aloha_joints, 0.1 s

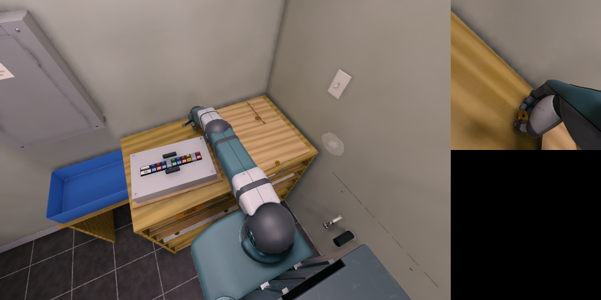R joints 2 86 38 18 -1, 827 -7 15, 0 -1 -100, 100 -1 0, 19, tips 16 29 124, 21 63 125, 4 63 125. Torso joints 748. Base. Head -24 54. Camera 7 143 870, 54 -24 -81, -41 -91 0
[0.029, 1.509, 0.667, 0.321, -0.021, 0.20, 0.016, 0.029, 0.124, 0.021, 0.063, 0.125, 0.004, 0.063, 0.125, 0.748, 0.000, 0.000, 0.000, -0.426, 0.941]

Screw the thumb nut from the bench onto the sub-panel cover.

[0.029, 1.509, 0.666, 0.321, -0.021, 0.03, 0.017, 0.043, 0.120, 0.021, 0.053, 0.122, 0.004, 0.059, 0.123, 0.748, 0.000, 0.000, 0.000, -0.425, 0.940]
